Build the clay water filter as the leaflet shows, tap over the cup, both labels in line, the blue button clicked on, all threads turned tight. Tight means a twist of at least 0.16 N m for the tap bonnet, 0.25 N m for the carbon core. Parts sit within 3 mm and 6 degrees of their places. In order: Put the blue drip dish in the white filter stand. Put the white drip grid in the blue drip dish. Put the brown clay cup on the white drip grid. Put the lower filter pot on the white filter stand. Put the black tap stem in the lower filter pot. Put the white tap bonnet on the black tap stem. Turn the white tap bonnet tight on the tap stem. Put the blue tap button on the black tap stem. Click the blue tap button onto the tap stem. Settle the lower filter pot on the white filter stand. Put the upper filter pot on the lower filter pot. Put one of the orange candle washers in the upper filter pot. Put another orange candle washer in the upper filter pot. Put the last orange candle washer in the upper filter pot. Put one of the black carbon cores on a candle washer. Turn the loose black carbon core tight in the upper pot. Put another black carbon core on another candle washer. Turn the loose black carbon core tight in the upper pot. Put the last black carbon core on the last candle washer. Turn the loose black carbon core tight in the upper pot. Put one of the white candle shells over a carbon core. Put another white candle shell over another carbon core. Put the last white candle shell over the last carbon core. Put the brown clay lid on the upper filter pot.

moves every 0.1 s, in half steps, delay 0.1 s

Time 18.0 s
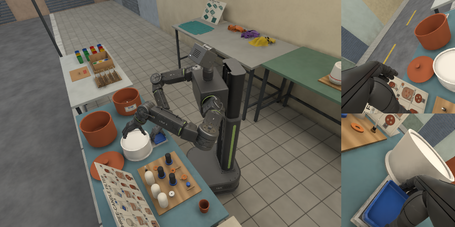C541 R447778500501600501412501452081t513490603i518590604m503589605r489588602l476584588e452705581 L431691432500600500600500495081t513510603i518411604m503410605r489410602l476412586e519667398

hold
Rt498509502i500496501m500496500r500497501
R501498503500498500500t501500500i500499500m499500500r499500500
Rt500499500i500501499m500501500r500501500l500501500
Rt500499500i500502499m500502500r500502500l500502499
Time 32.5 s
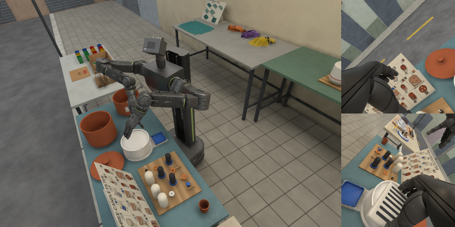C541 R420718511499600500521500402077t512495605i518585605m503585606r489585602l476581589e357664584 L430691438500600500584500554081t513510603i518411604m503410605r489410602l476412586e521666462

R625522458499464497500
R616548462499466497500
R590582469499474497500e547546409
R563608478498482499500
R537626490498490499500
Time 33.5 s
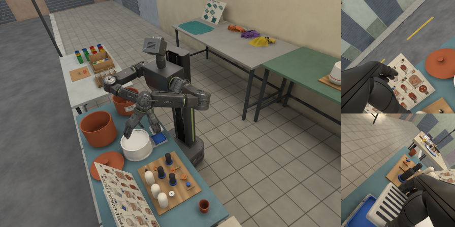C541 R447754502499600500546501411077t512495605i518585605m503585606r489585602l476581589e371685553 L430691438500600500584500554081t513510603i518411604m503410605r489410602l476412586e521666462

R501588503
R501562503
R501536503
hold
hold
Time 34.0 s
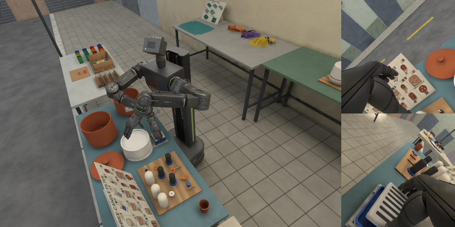C541 R447770502500600500546500411077t512495605i518585605m503585606r489585602l476581589e372699552 L430691438500600500584500554081t513510603i518411604m503410605r489410602l476412586e521666462

hold
Rt501517502i500490502
hold
hold
hold
R498498503
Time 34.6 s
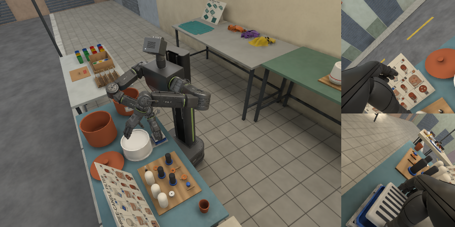C541 R447770502500600500546500411077t513495605i518585605m503585606r489584602l476581589e372699552 L430691438500600500584500554081t513510603i518411604m503410605r489410602l476412586e521666462

Rt499517502
hold
hold
R501506506500496500500
R503514507501494503500
R503518507
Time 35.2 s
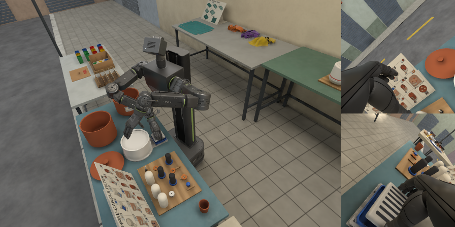C541 R447771502499600500547500412077t513495605i518585605m503585606r489584602l476581589e372699552 L430691438500600500584500554081t513510603i518411604m503410605r489410602l476412586e521666462

R502516504
R501514503
R501512503
R501512503t498516502
R501510503
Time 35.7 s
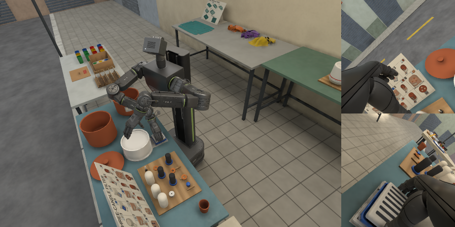C541 R447774502498600500548501412077t513495605i518585605m503585606r489584602l476581589e373701552 L430691438500600500584500554081t513510603i518411604m503410605r489410602l476412586e521666462

R501508503
hold
hold
hold
R499500502500498500500t500508501i500496501m500498500r500498500
Rt501500500i500499500m500499500r500499500
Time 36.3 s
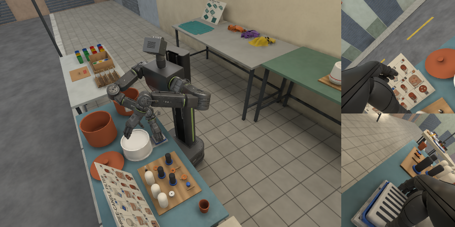C541 R447775502498600500548501412077t512495605i518585606m503585605r489584602l476581589e373703552 L430691438500600500584500554081t513510603i518411604m503410605r489410602l476412586e521666462

Rt500499500i500501500m500501500r500501500l500501500
R501500503500500500500t500499500i500502500m500502500r500502500l500502499
R501500503500502500500t499499500i500502499m500503500r500503500l500502499
R501492503t500498499i500502499m500504500r500504500l500503499 L504502500t500498501i500502501m500503500r500503500l500502501
R498456503i500504499m500505500 L520516487500496500500t500496501i500505501m500505500r500505500l500503502
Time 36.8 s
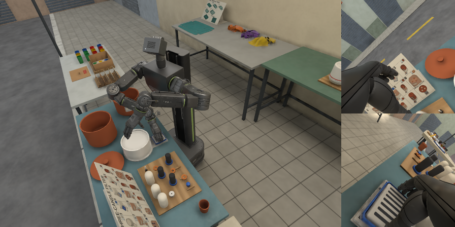C541 R447776502499600500549501413081t512492604i518586605m503586605r489586602l477582589e373703552 L430691438500600500584500554081t513510603i518411604m503410605r489410602l476412586e521666462

R495416504500502500500m500502500e487430501 L542532470500492500500t500496501m500505500r500505500
R480384509500506500500t500498500m500501500r500502500l500504498e478404512 L561546455500488500500t500495500i500505500m500505500r500505500e526526504
R465374518500512500500e469398530 L571554447500486500500t500497501i500501500m500501500r500504500l500504502e547546508
R439384530500520500500e452408557 L573556444500484500500t500492501i500503501m500502500
R416398540500528500500 L573556444498484499500t500498500i500502500m500502500r500502500l500501501
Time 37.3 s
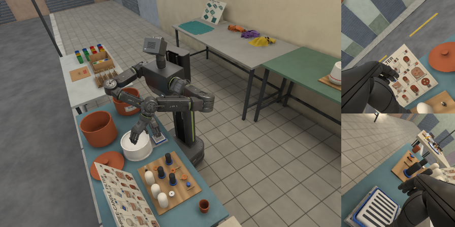C541 R444759503499600500546501411081t512489603i518588604m503590605r489591602l476587586e370690554 L438698431500600501581500559075t513504604i518418605m503417605r490417602l476416588e528672463

R395420548500534500500l500501499 L573556444498484499500t500495500i500504500l500501500
R383436552500538500500 L573556444498484499500t500489501i500507501m500504500
R378448556500540500500e445460619 L574558445500484500500t500502500i500499500m500501500
R375454556503542499500 L573558444498484499500t500504499
R372456557502542501500 L573558444498484499500
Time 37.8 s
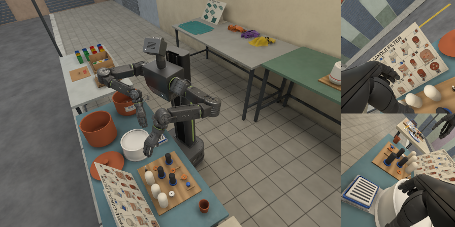C541 R424742512499600499524500403081t512490603i518588604m503590605r489591602l477586587e357678574 L453710418500600501573500568061t513495606i518423606m503420605r490419602l477421590e537683465

R372458557502542501500 L574558442498484499500
R372456557500542500500t500499500 L573556444500484500500l500497499
R373456555500542500500e489486635 L574556445500484500500
R372456557500542500500e500488632 L574556445498484499500
R372458557502542501500 L574556442498484499500
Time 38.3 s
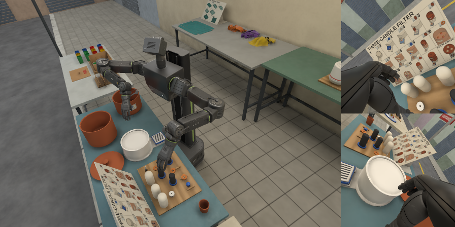C541 R397733523500600500494500400081t512489603i518588604m503590605r489591602l477586587e350673603 L469723406500600501565499576070t513502604i518419606m503419605r490419602l477420590e543689469

R372458557502542501500 L574556442498484499500
R372456557500542500500 L574558442498486499500
R372456557500544500500 L573558444498486499500
R372456557500544500500 L573556444498484499500
R372456557502544501500e520510569 L573556444498484499500
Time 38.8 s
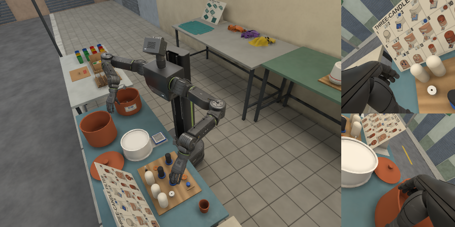C541 R369723536500600500461500408081t512489603i518588604m503590605r489591602l477586587e354675631 L486736392500600501556499583070t513502604i518419606m503419605r490419602l477418589e545692470

R372458557502542501500e521506558 L574556442498484499500
R372458557502542501500 L574556442498484499500
R371458559500542500500 L574556442498484499500
R371456559500542500500 L571556443499484502500
R374458558500542500500 L570556445499484502500
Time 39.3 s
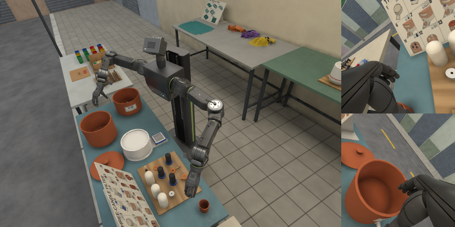C541 R345715546500600500438500421081t512489603i518588604m503590605r489591602l477586587e357676640 L500747381500600501547499588070t513502604i518419606m503419605r490419602l477418589e542691468

R382460554502540501500 L562550449497486501500
R394464549502536501500 L553544457497488498500
R415472539502530501500 L534538472
R439480530499522502500 L519534484498496499500
R462490519 L508522495
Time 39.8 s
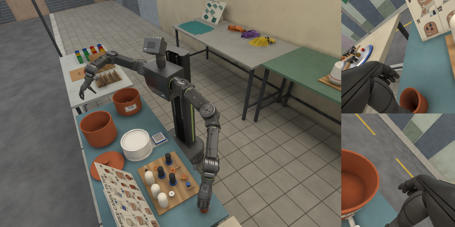C541 R322707556501600500420501441081t512489603i518588604m503590605r489591602l477586587e358677642 L512758371500600500538500592070t513502604i518419606m503419605r490419602l477418589e532693462

hold
R494498506502502501500
hold
hold
hold
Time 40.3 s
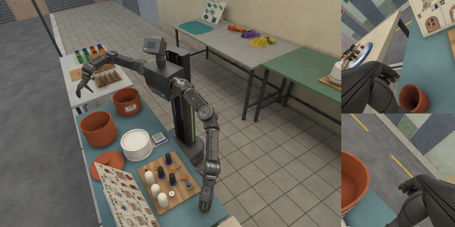C541 R317706558500600500416500445081t512489603i518588604m503590605r489591602l477586587e358677642 L513761370500600500538500593070t513502604i518419606m503419605r490419602l477418589e530694461

hold
hold
R501500503 L499498502
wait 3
R502500504 L501512503
L502526504
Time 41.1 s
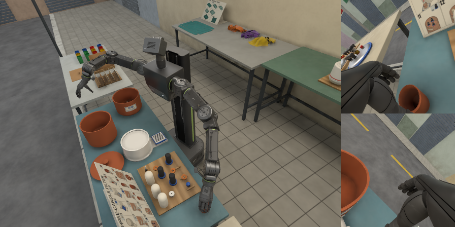C541 R317706558500600500416500445081t512489603i518588604m503590605r489591602l477586587e358677642 L513761370500600500538500593070t513502604i518419606m503419605r490419602l477418589e530694461

L502536504
L502536504
L501532503
L501526503
L501520503
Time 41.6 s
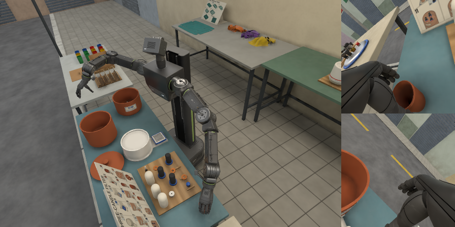C541 R317706558500600500416500445081t512489603i518588604m503590605r489591602l477586587e358677642 L513768370500600500538500593070t513502604i518419606m503419605r490419602l477418589e527697460

L499514502
L499508502
hold
L501500503
hold
